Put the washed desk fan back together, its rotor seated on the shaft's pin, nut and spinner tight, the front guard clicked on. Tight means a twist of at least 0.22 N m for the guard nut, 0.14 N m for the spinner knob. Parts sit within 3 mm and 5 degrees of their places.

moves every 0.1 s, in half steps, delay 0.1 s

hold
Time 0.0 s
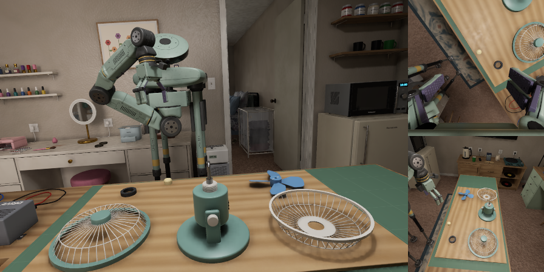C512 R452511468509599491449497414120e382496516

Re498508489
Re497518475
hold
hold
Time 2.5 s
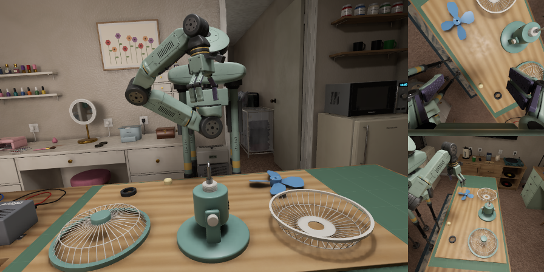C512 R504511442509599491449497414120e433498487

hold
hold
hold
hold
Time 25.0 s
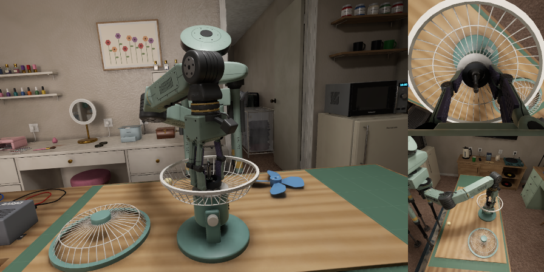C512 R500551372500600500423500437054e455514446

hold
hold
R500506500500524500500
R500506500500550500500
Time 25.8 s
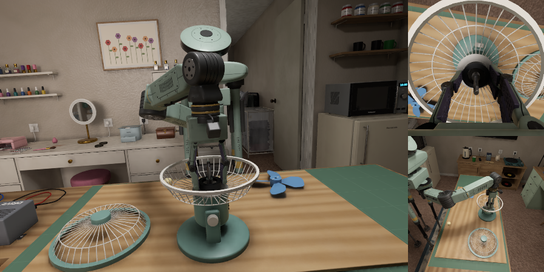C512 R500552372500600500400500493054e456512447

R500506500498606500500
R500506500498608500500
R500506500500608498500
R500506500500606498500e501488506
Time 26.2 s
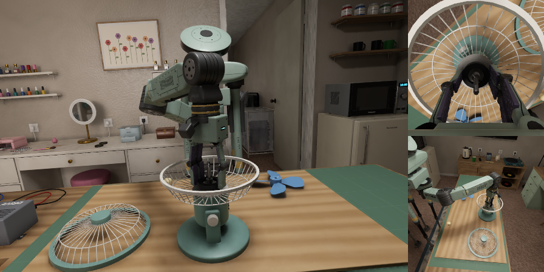C512 R500552372499600500424500565054e456508449

R500506500498608498500e493504503
R500506500498606500500
R500506500498608500500e497498504
R500506500498608500500e494508499
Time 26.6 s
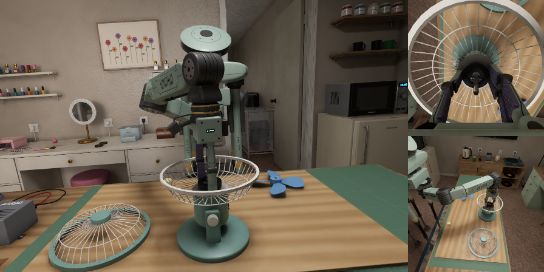C512 R500552372500600500491500600054e457506449

R500506500498608500500
R500506500498598500500
R500506500498564500500
hold
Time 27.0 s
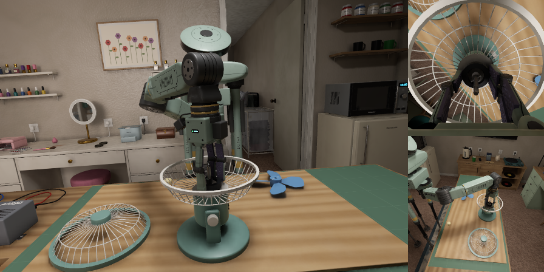C512 R500552372500600500560500580054e457505449

hold
hold
R500500500500500500500
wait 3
R498502500500498500510
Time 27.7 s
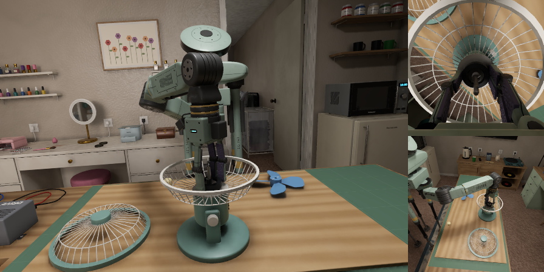C512 R500552372500600500563500578054e457505450

R498504500500492502500
R498504500500474502500
R500502500500454500500
R500500500500424500500
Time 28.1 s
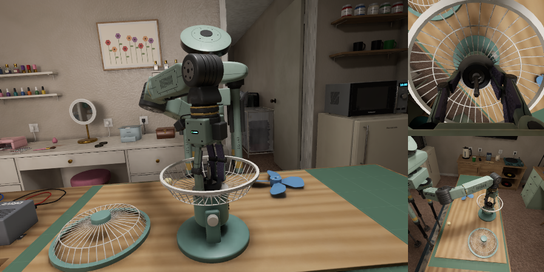C512 R500552372500600500552500586064e456505450

R500500500500402500500
R502500500500390500500
R500500500500390500500
R500500500500390500500
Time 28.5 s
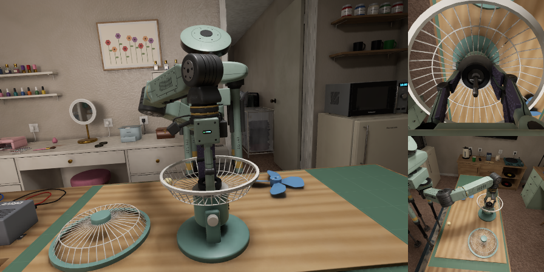C512 R500552372500600500482500598064e455509449

R500500498500392500500
R502502500500388500500
R500502500500390500500
R500500500500390502500
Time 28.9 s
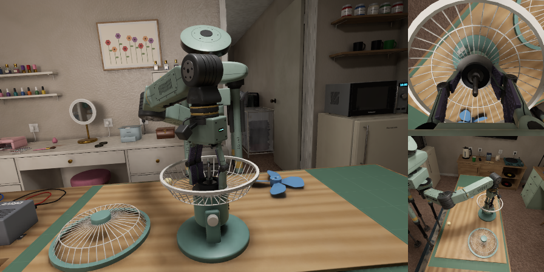C512 R500552372500600500423500563064e455513447

R500500500500388502500
R500500500500390500500
R500500500500390500500
R500500500500390500500e498506500
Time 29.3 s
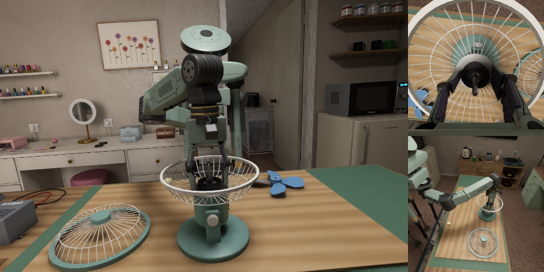C512 R500552372500600499403500477064e454516446

R500500500500390500500e500496502
R500500500500390502500
R500500500500390502500
R500500500502388500500
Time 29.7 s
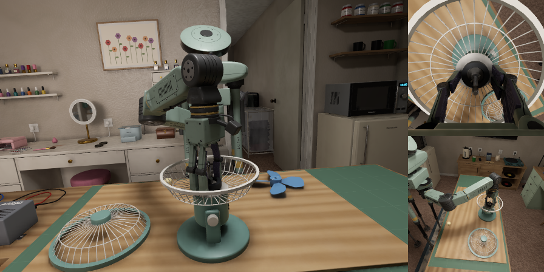C512 R500552372500600499450499413064e454517446

R500500500502392500500e501490504
R500500500500392500500
R498500500500392500500
R500502500500388500500
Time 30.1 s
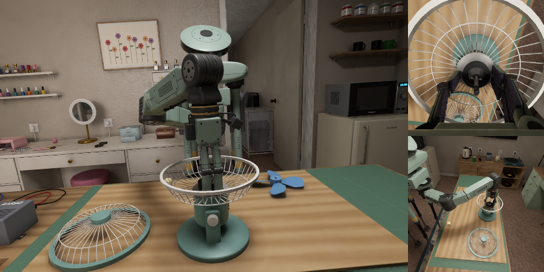C512 R500552372500600500529500404064e454517446

R500500500500390500500e499492504
R500498500500388500500
R500498500500390502500
R500502500500390502500
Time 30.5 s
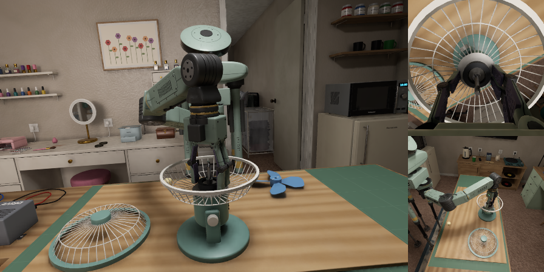C512 R500552372500600500590500456064e454517446

R500502500500398500500
R500500500500434500500
R500500500500474500500
hold
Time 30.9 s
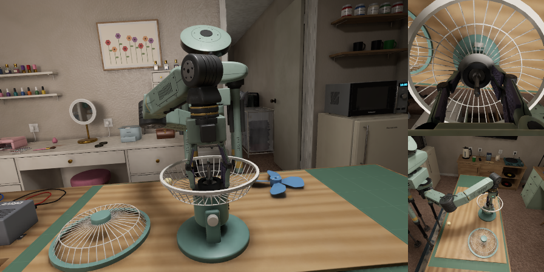C512 R500552372500600499599500513064e454519445

R500500500
R500500500500502500484
R500500500500504500500
R500500500500510500500
R500500500500526500500
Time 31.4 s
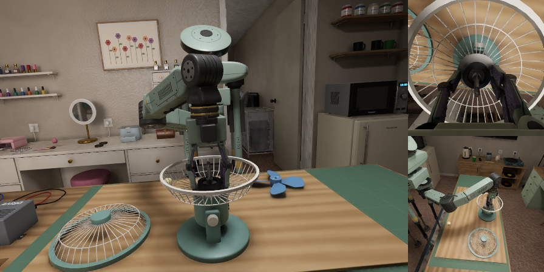C512 R500552372500600500599500513063e454519445

R498500500500548500500
R498500500500576500500
R498500500500598500500
R498500500500608500500
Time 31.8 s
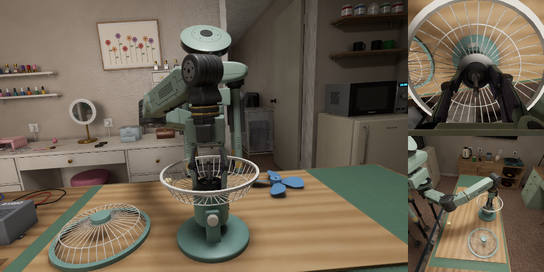C512 R500552372500600500598500478054e454518445

R496500499500610500500
R496500499500610500500
R496500499500612500500e502476509
R496500499500614500500
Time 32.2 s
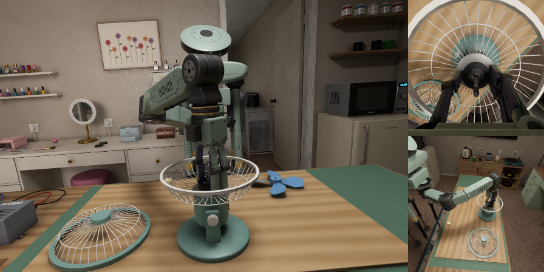C512 R500552372500600500553500415054e454515446

R496500499500614500500
R496500499500610500500
R496500499500612500500
R496500501500610500500
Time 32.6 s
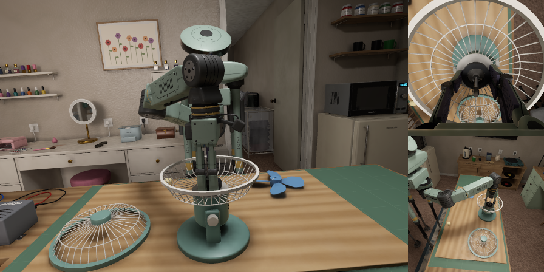C512 R500552372500600500474500403054e455511448

R496500501500612500500
R496500501500614500500
R496500501500612500500e500498500
R496500501500612500500
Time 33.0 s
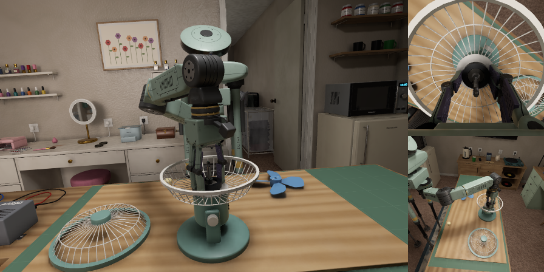C512 R500553372500600500412500452054e456506449

R498500502500610500500e498502502
R498500502500612500500e496506501
R498500502500610500500
R498500502500610500500e496504501
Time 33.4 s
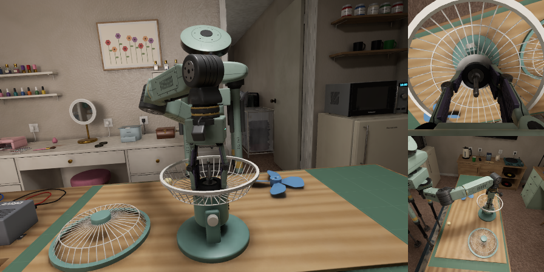C512 R500553372500600500405500532054e456507449

R498500502498610500500
R498500502498610500500
R498500502498612500500e496504501
R498500500498612500500
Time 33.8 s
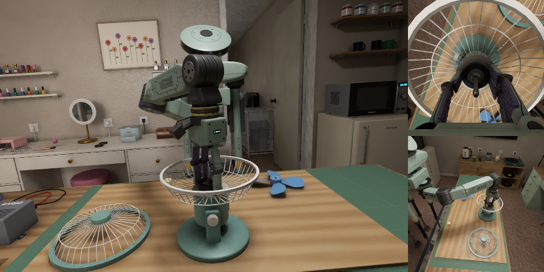C512 R500553372500600500457500590054e456506450

R498500500498612500500
R498500500498612500500
R498500500498604500500e502484509
R498500500498566500500
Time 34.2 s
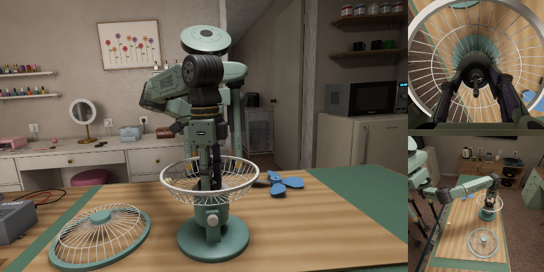C512 R500553372500600500537500593054e457504450

hold
R498500500500506502500
hold
hold
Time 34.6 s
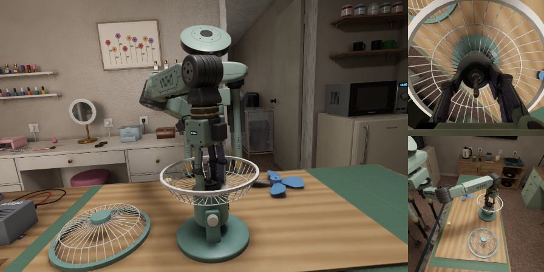C512 R500553372500600500562500578054e457503451

R498500500500496500510
R498500500500490500500
R498500500500474502500
R500500500500452502500
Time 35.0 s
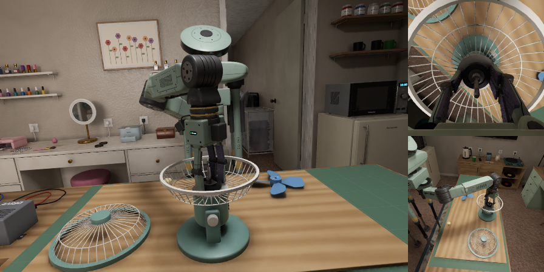C512 R500553372500600500560500580060e457504451

R502500500500424500500
R500502500500402500500
R500500500500394500500
R500500500500390500500
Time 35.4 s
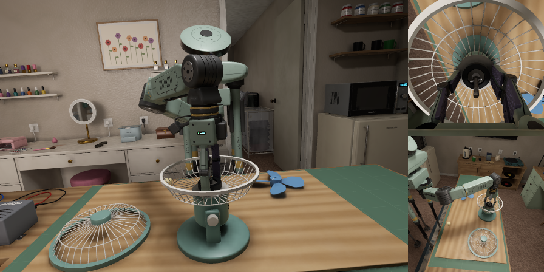C512 R500553372500600500512500599064e456506449

R502500500500390500500
R500502500500388500500
R500500500500388500500
R500500500500388500500
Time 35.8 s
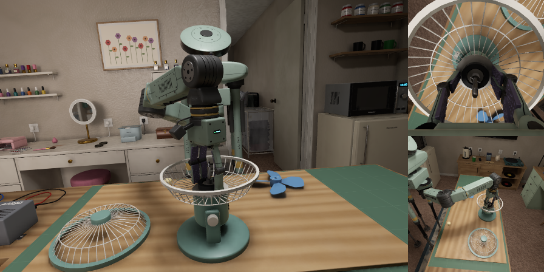C512 R500553372500600500436500577064e455511448

R500500500500390500500
R502500500500392500500
R500500500500392502500
R500500498500390502500
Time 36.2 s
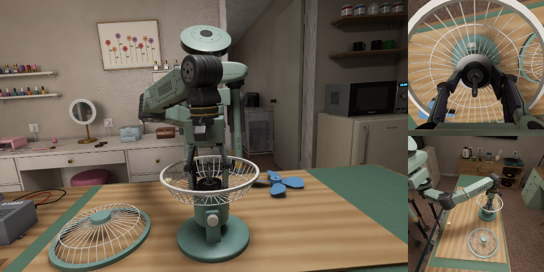C512 R500553372500600500400500505064e454515447

R500500500500390500500
R500502500500392500500
R500500500500390500500e500496502
R500500500500388500500
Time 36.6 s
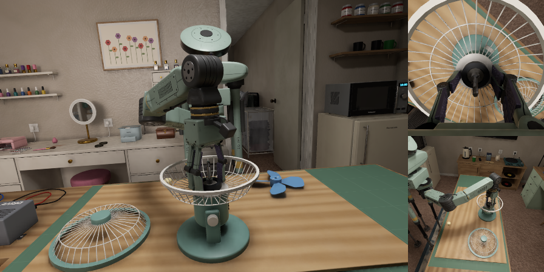C512 R500553372500600500421500439064e454518446

R498500500500390500500
R500500500500390500500
R500500500500388502500e502490502
R500500500500388502500
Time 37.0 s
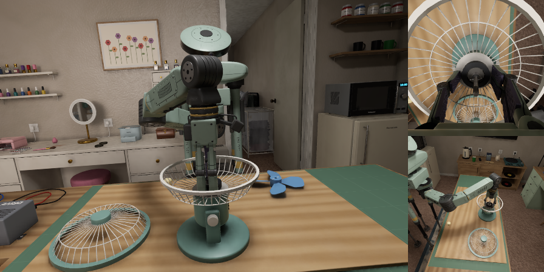C512 R500553372500600499501499400064e454518445

R500500500500390500500
R500502500502390500500
R500500500500390502500e500496502
R500498500500390500500e501484506
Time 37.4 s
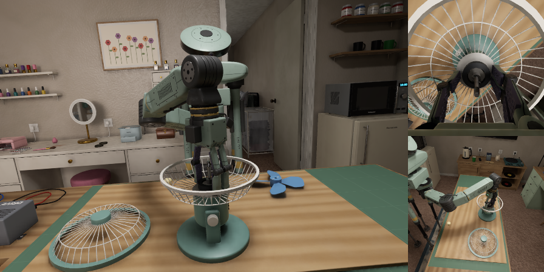C512 R500553372500600500567499425064e454519445

R500498500500390500500
R500502500500396500500
R500500500500434500500
R500500500500476502500
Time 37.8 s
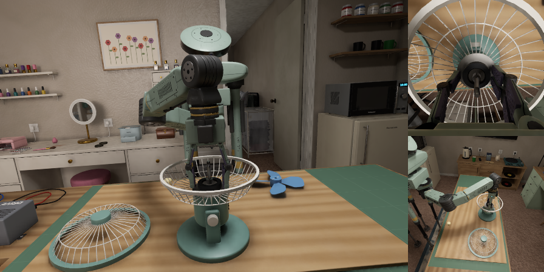C512 R500553372500600500600500506064e454518445

hold
hold
R500500500500504500484
R500500500500510498500
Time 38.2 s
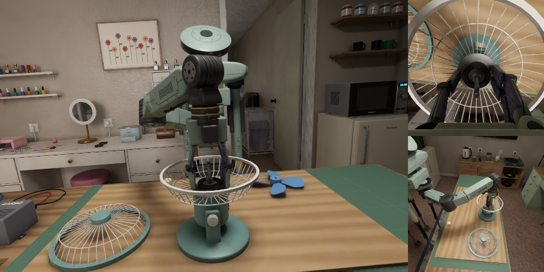C512 R500553372499600499599501517064e454518445

R500500500500528498500
R498500500500548500500
R498500500500576500500
R498500500500598500500
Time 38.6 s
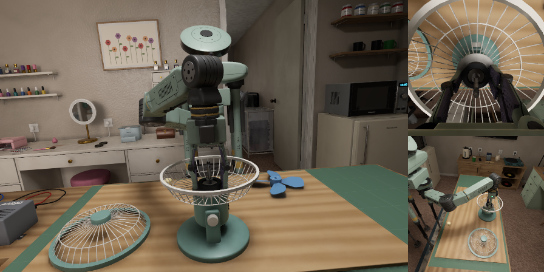C512 R500553372500600500600500497055e454518445

R498500500500610500500
R498500500500610500500
R498500500500610500500
R498500500500612500500
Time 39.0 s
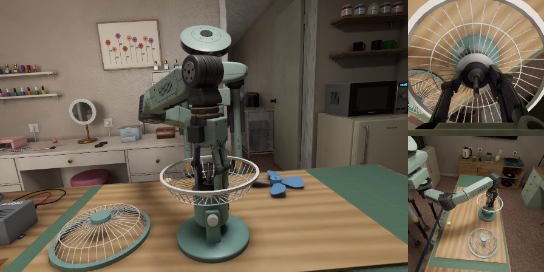C512 R500553372500600499571499430054e454515447

R498500500500612500500
R498500500500606500500
R498500500500582500500
R498500500500556500500
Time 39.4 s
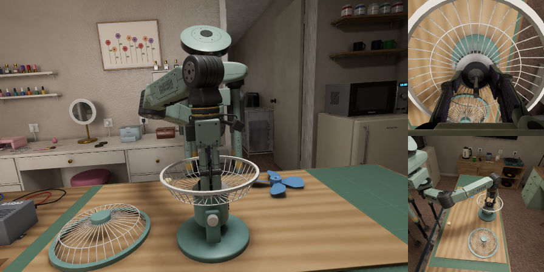C512 R500553372500600499498499400054e455511448

R498500500500540500500
R498500500500536500500
R496500499500538500500
R498500500500542500500
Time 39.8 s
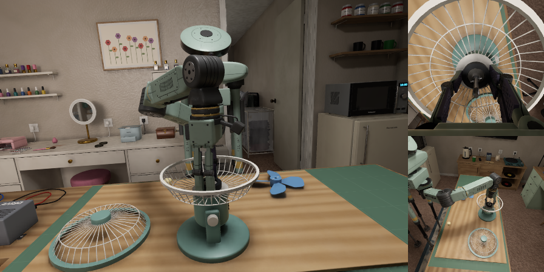C512 R500553372500600500464499407054e455509448

R498500500500566500500
R498500500500596500500e499494504
R498500500500610500500
R498500500498612500500e499496504
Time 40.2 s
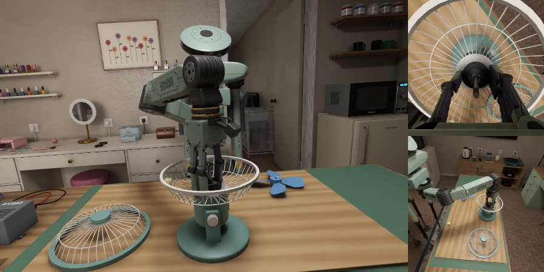C512 R500553372500600500425499434054e456507449

R498500500498610500500e496508501
R498500500500612498500
R498500500500612500500e502492502
R498500500498612500500e496502501
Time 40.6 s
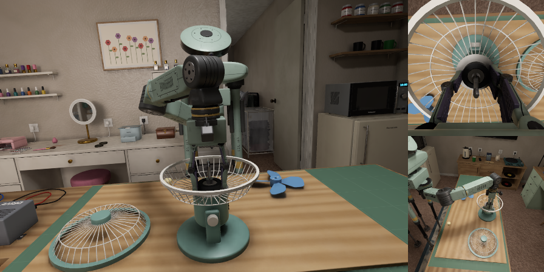C512 R500553372500600500400500500054e456507449

R498500500498612500500
R498500500498610500500e498502502
R498500500498612500500e496506501
R498500500498612500500
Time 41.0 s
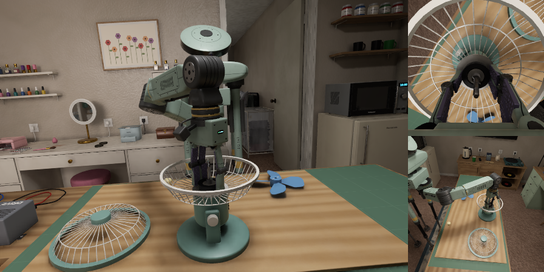C512 R500553372499600500432500573054e456507449

R498500500498612500500e495502503
R498500500498610500500
R498500500498612500500e499492504
R498500500498602500500
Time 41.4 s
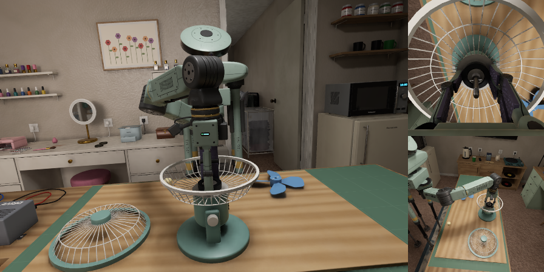C512 R500553372500600501508499600054e456507449

R498500500498564500500
R498500500498524502500
hold
hold
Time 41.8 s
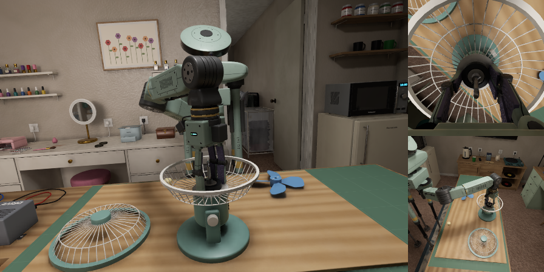C512 R500553372500600500562500578054e457505450

R498500500498496502510
R498500500498490502500
R498500500498474502500
R500500500500452500500
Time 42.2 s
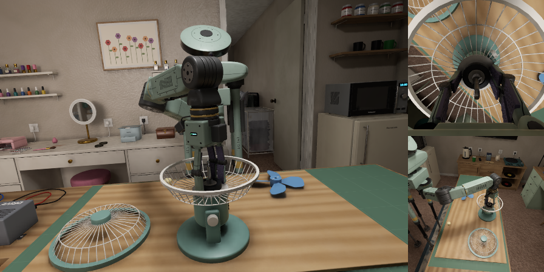C512 R500553372500600500558500581063e456505450

R500500500500422500500
R500500500500400500500
R500500500500390502500
R500500500500390502500
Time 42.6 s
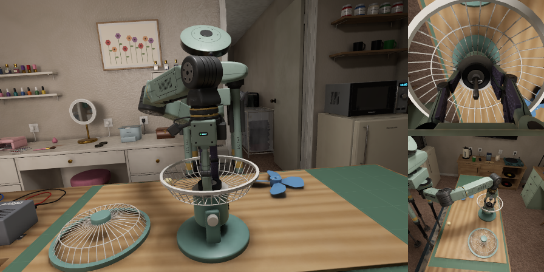C512 R500553372500600500502500600064e455508449

R502500500500386500500
R500500500500388500500
R500500500500390500500
R500502500500390500500
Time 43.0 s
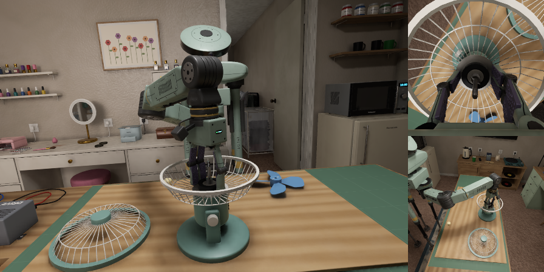C512 R500553372500600499427500569064e454512448

R502500500500386500500
R500500500500388502500
R500500500500386502500
R500502500500390500500
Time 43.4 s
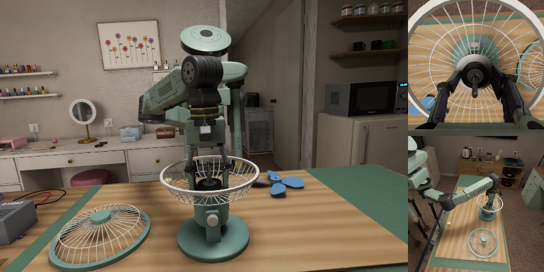C512 R500553372500600499400500502064e454516446

R500500500502388500500
R500500500500390502500e502496500
R500500500500390500500
R500500500500388500500
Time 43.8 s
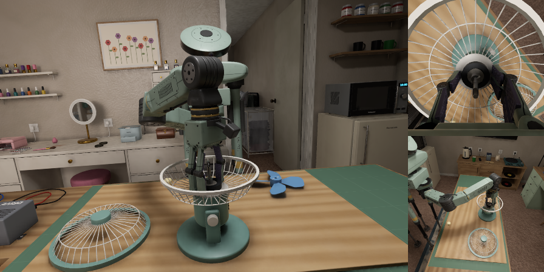C512 R500553372500600499439499421064e454517446

R500500500500390500500e498504500
R500500500500386502500e499488506
R500498500500388500500
R500500500502390500500
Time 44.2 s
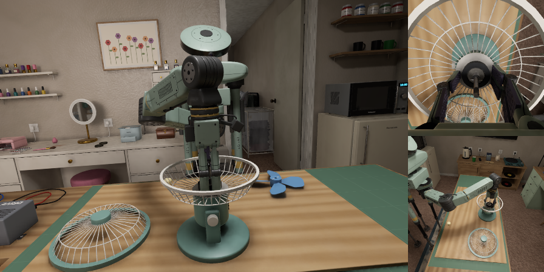C512 R500553372500600499516499401064e454517446

R500502500500388500500e501504496
R500502500500388500500e502488502
R500498500500386502500
R500500500500390500500
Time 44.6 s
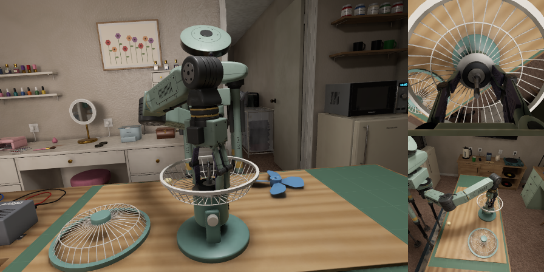C512 R500553372500600500584500445064e454517446

R500500500500386500500
R498500500500398500500
R500500500500432500500
hold
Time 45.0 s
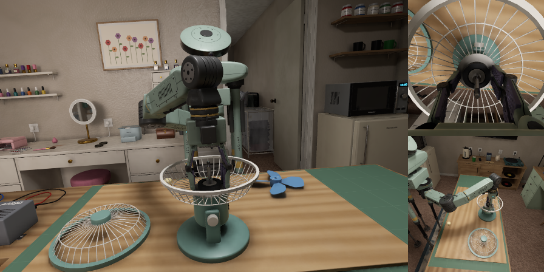C512 R500553372500600500599500513064e454519445

hold
hold
R500500500500504500484
R500500500500508500500
R500500500500526500500
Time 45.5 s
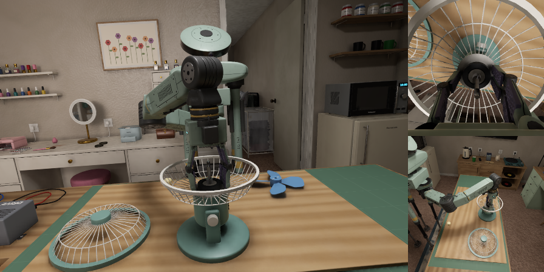C512 R500553372500600500597500523064e454520445

R500500500500548500500
R498500500500576500500
R498500500500596500500
R498500500500608500500
